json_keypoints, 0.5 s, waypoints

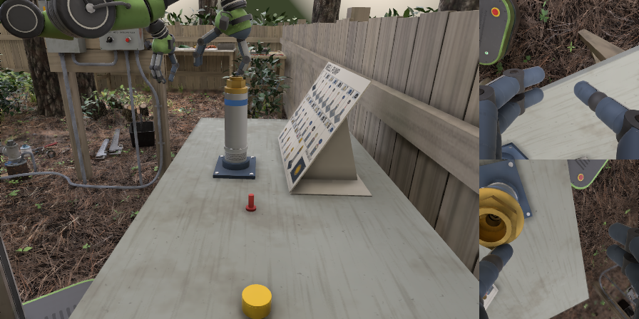R 500 -178 266, -24 25 -94, -65 67 34, 94, tips 0 -56 146, 12 56 147, -12 55 147. L 522 222 192, 0 0 -100, 94 34 0, 29, tips 0 24 145, 12 -23 147, -12 -23 146. Base. Camera 34 -935 365, 54 76 -37, 82 -57 1
{"right": {"points": [528.0, -207.4, 378.7, 536.9, -216.1, 246.4, 462.2, -139.2, 285.6], "thumb": [0.0, -55.7, 145.8], "index": [11.5, 55.5, 146.8], "middle": [-11.5, 55.4, 146.5]}, "left": {"points": [521.6, 222.3, 312.0, 544.5, 230.4, 191.9, 498.5, 213.5, 192.0], "thumb": [0.0, 23.5, 145.0], "index": [11.5, -22.5, 146.7], "middle": [-11.5, -22.6, 146.4]}, "base": [0.0, 0.0, 0.000]}

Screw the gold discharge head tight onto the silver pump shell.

{"right": {"points": [525.9, -245.2, 378.5, 536.9, -256.1, 245.2, 458.6, -175.0, 286.1], "thumb": [0.0, -61.5, 144.9], "index": [11.5, 56.4, 146.6], "middle": [-11.5, 56.3, 146.3]}, "left": {"points": [521.6, 221.4, 312.2, 544.6, 229.6, 192.1, 498.4, 212.7, 192.2], "thumb": [0.0, 24.5, 145.0], "index": [11.5, -23.0, 146.8], "middle": [-11.5, -23.2, 146.4]}, "base": [-0.1, -0.1, 0.000]}
